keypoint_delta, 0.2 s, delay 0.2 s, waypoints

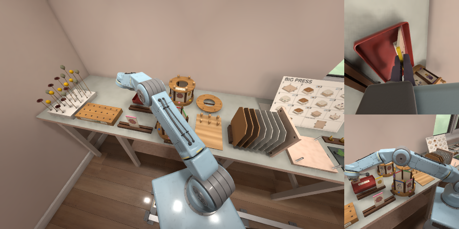R -259 555 742, 15 79 60, 20 -62 76, 4. Base. Head -18 49. Camera 1458, 0 75 66, 100 0 0

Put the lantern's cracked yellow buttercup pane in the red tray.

R502510508496510487503490511 B500500500
